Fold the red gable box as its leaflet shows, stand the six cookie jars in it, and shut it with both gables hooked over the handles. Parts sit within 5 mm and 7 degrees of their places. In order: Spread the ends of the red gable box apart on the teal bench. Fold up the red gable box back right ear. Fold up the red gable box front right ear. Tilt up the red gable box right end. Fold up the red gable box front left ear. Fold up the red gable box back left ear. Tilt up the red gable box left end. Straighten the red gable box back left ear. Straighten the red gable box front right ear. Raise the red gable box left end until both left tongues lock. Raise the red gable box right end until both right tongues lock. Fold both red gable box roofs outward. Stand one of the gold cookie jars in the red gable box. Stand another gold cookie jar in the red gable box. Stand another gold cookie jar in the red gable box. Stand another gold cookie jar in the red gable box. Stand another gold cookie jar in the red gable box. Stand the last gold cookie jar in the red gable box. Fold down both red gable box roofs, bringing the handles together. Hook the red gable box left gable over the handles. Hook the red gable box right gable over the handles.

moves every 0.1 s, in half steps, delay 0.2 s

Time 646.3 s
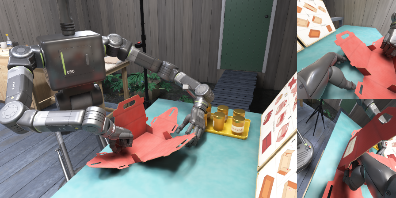C524 R465635430501600500569499572000t516538605i520550607m507545563r490543556l478542551e376590426 L528631446437577487489508599083t515499626i521402627m504400626r488400622l473403606e522589545

R494518502 L426444563500490500500
L436456545502490501500t501494500m500503500
L447468526505490503500t500503499i500499499r500506500l499502501
L456482504507492504500t500509499i501497499r500507500
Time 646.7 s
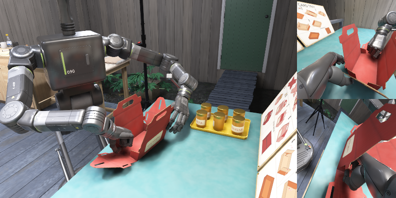C524 R466635430501600500569499572000t516538605i520551607m507545563r490543556l478542551e376590426 L512620459439577483482508598060t515482627i520409628m504405626r488400622l473403606e525583566

L462488490507494502500t500510499i501496499m500499500
L473494487507498502500t500507499i501499499m500500499r500504500l500502501
Lt501505499i501499499
Lt501504499
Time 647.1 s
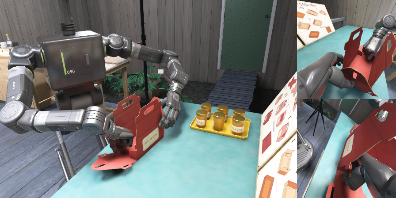C524 R466635430501600500569499572000t516538606i520551607m507545563r490543556l478542551e376590426 L504617460439577482476503597071t514491626i520404626m504406626r488407622l472406608e526578570

Lt501504499m500499500
Lt500503500
Lt500502500i501500500
Lt500502500
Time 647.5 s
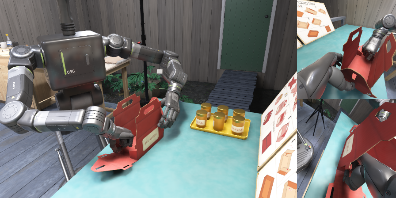C524 R466635430501600500569499572000t516538606i520551607m507545563r490543556l478542551e376590426 L503617459438577484476502597077t515497625i520403625m504406625r488409622l472408608e526579569

hold
L497498497
L493498491500502500500
Rt505519488i504484488 L491498484500504500500
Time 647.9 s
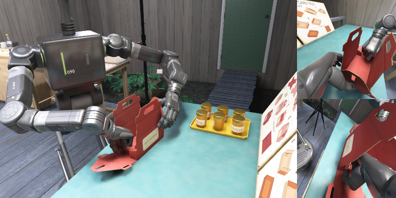C524 R466635430501600500569499572000t516538606i520551607m507545563r490543556l478542551e376590426 L503617459438577484477502597080t514499625i521402625m504405625r488409622l472408608e526579569

L489498482
L491498484
L501498487
L505500488
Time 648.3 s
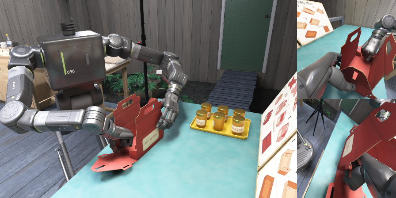C524 R465635430501600500569499572000t516538605i519550607m507545563r490543556l478542551e376590426 L502617457438577485478502598080t514499624i521402625m504405625r488409622l472408608e526580566

L505500488
L499498488r500501500
L494498487t501507500i500498500m500495500r500491500l500493497
L492498488t501508500
